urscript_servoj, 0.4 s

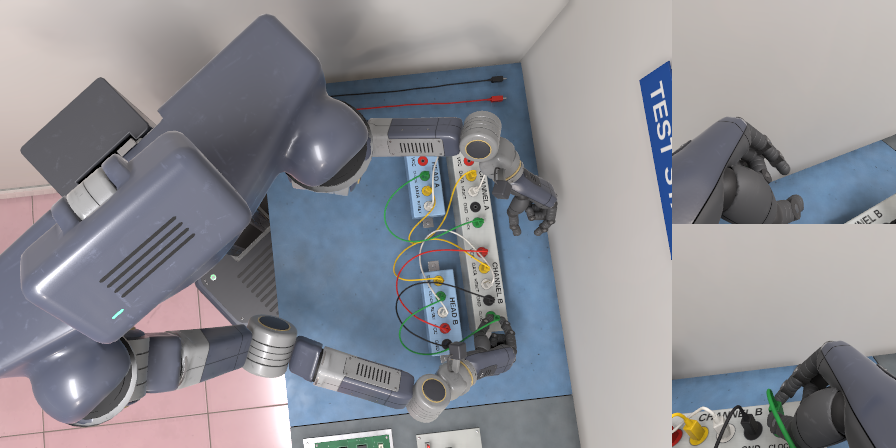R joints -44 43 21 47 39 -50 -11, 505 271 923, -32 65 -69, 84 53 11, 1, tips 15 35 124, 16 58 126, 7 45 65, -10 42 58, -21 41 52. L joints -53 -21 101 109 55 -63 15, 413 435 977, 52 -42 -75, -71 -69 -10, 12, tips 15 -27 124, 15 -66 125, 7 -43 74, -10 -40 66, -21 -39 60. Torso joints 645. Base. Camera 221 96 2012, -8 8 -99, 70 71 0
servoj([-0.7613, 0.7495, 0.3597, 0.8226, 0.6837, -0.8760, -0.1898]) # right
rq_move(252) # right
set_thumb([0.015, 0.035, 0.124]) # right
set_index([0.016, 0.058, 0.126]) # right
set_middle([0.007, 0.045, 0.065]) # right
set_ring([-0.010, 0.042, 0.058]) # right
set_little([-0.021, 0.041, 0.052]) # right
servoj([-0.9299, -0.3672, 1.7593, 1.8985, 0.9546, -1.0946, 0.2562]) # left
rq_move(223) # left
set_thumb([0.015, -0.027, 0.124]) # left
set_index([0.015, -0.066, 0.125]) # left
set_middle([0.007, -0.043, 0.074]) # left
set_ring([-0.010, -0.040, 0.066]) # left
set_little([-0.021, -0.039, 0.060]) # left
set_torso([0.645])
set_base([0.000, 0.000, 0.0000])

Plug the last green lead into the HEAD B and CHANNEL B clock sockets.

servoj([-0.7578, 0.7516, 0.3599, 0.7978, 0.6871, -0.8665, -0.2009]) # right
rq_move(254) # right
set_thumb([0.016, 0.042, 0.122]) # right
set_index([0.017, 0.049, 0.123]) # right
set_middle([0.007, 0.045, 0.064]) # right
set_ring([-0.010, 0.043, 0.057]) # right
set_thumb([0.014, -0.027, 0.124]) # left
set_index([0.015, -0.067, 0.125]) # left
set_base([0.000, 0.000, -0.0001])
